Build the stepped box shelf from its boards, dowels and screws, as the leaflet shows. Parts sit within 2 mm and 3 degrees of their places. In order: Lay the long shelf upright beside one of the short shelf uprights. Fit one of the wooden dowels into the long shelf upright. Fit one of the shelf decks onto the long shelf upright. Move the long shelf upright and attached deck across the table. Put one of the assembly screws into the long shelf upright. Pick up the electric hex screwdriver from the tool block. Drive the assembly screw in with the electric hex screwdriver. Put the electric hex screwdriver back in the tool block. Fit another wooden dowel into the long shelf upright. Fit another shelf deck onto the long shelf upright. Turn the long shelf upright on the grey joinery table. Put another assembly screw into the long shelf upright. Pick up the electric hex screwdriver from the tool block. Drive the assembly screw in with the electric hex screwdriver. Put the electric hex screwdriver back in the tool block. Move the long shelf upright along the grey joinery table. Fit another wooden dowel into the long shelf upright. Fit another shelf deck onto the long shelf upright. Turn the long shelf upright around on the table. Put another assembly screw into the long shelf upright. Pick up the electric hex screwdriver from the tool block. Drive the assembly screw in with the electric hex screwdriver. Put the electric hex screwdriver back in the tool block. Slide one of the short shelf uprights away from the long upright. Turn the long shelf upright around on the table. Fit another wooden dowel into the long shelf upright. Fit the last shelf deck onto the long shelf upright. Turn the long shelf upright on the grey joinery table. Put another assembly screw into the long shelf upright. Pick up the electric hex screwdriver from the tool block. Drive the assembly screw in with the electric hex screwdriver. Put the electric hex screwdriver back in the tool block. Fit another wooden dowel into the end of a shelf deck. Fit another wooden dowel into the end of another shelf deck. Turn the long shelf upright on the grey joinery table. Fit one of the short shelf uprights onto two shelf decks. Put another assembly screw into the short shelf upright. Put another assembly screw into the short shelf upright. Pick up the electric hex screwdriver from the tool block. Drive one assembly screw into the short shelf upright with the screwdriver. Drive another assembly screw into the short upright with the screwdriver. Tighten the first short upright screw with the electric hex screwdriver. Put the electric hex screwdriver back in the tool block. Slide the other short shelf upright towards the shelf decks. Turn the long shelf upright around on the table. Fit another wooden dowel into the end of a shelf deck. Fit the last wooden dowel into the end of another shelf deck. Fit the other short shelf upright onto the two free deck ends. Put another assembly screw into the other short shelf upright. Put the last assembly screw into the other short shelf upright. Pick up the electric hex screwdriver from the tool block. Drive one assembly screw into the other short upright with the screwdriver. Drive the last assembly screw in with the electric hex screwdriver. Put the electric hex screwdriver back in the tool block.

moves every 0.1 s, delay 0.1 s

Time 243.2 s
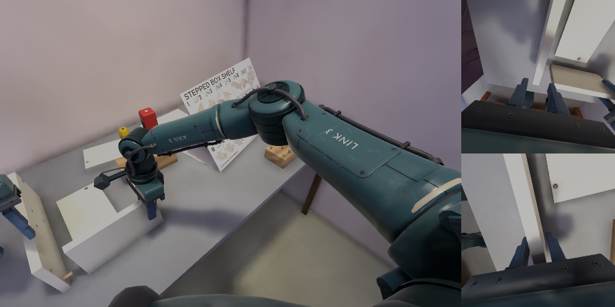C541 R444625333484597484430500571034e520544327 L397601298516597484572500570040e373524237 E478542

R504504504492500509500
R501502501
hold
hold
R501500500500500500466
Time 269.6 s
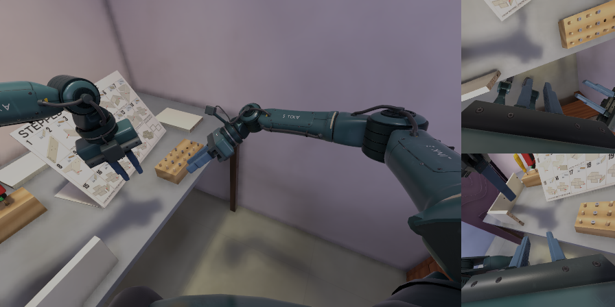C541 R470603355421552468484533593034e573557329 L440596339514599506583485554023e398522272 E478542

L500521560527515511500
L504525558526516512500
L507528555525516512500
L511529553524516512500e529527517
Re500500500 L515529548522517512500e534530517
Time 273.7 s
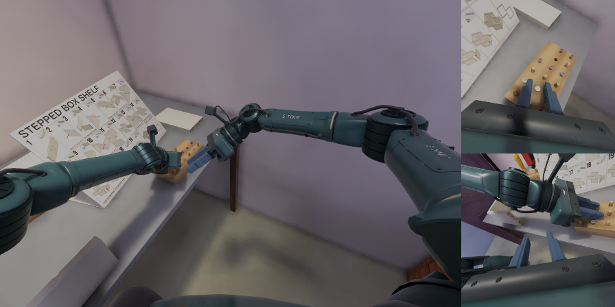C541 R470603355421552468484534593034e573557329 L448629388503571570600500495023e426555286 E478542

L500500500499500500477
hold
hold
hold
hold
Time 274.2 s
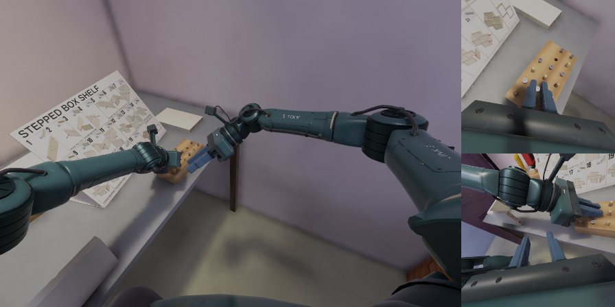C541 R470603355421552468484534593034e573557329 L448629388503572570600500495009e426555286 E478542

hold
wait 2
L500489500
L501478500
L500473500
L500473499
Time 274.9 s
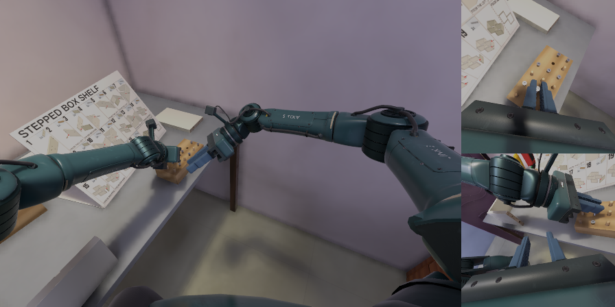C541 R470603355421552468484534593034e573557329 L448625388503571570600500495008e424551286 E478542

L500472499
L500474500
L500484500
hold
hold
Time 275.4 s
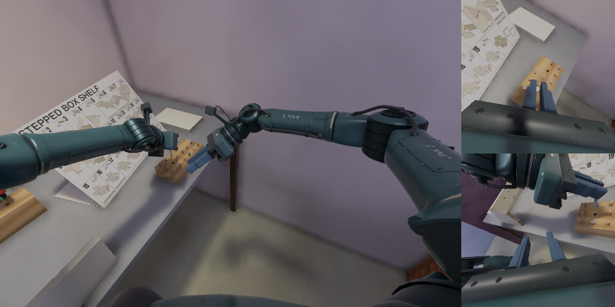C541 R470603355421552468484534593034e573557329 L449612387503572570600500495008e419542286 E478542

hold
hold
hold
L500501500
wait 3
R502490490 L503484500502500495500
R505479480 L507467500503501488500
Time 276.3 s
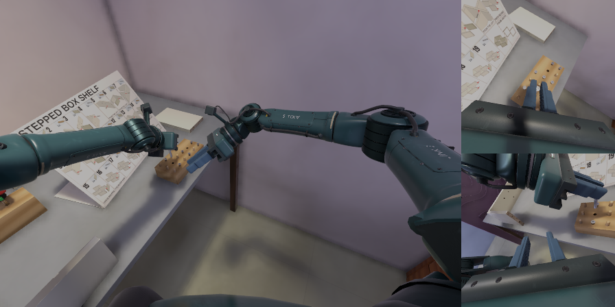C541 R470603355421552468484534593034e573557329 L448612387503572570600500495008e419542286 E478542

R508470469 L509451498504501482500
R510466462e518490496 L512443498505501478500e475479488
R511468457e530479490 L514439498506501475500e475482487
R512474455 L515438498506501472500e476490485
R510482461500500500500 L514439498506500470500
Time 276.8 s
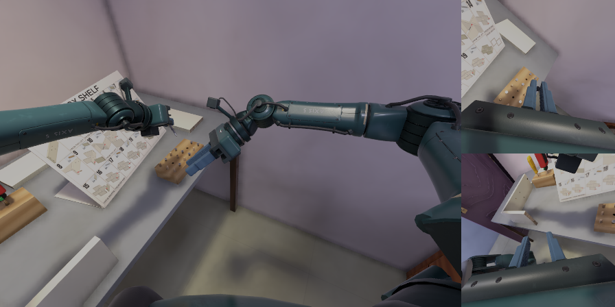C541 R474590340421552468484533593034e587549325 L453590387523562575596472493008e408533281 E478542

R507490471 L513441498507500471500
R504496485 L511454498506501476500
L508468499505501482500
L504484500502500490500
L502495500501500496500
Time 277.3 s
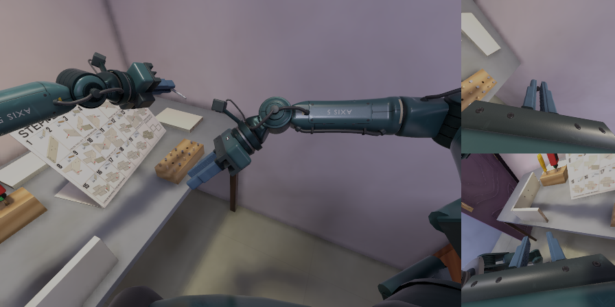C541 R478583325421552469485533593034e594544322 L461559386550533580569429487008e399535275 E478542

R500500500
hold
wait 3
R500500501
hold
hold
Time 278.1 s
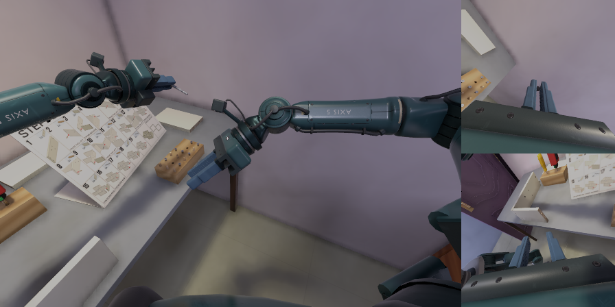C541 R478583325421552468485533593034e594544322 L461558386551531580567427486008e399536275 E478542

hold
B500500502
B500501508
B500501517
B499501527
B499500535
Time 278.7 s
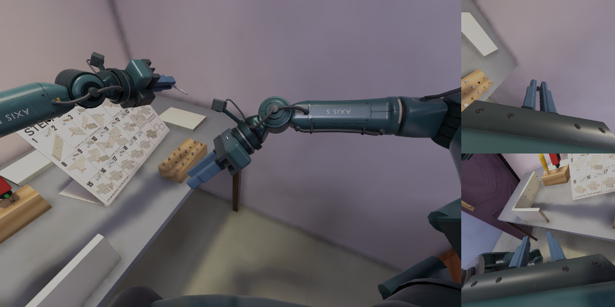C541 R478583326421552468485533593034e594544322 L461558386551531580567427486008e399536275 E478542

B499501543
B499501551
R499500500 B499501558
B499501564
B499502569
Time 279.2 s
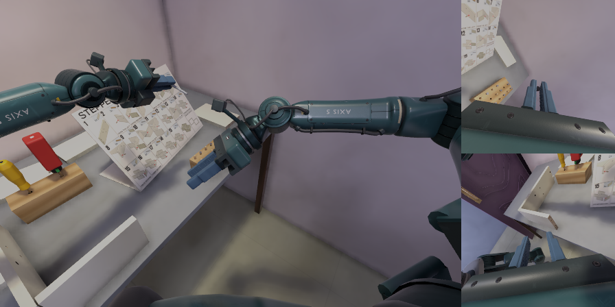C541 R478583325421552468485533593034e591544324 L461558386551531580567427486008e398536272 E478542

B498502573
B498502577
B498501580
B499501582
B499502582
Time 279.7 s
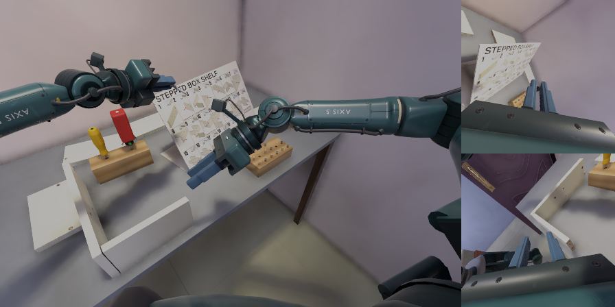C541 R478583326421552468485533593034e594544322 L461558386551531580567427486008e399536275 E478542

B498502581
B498502580
B498501577
B499501574
B499501569
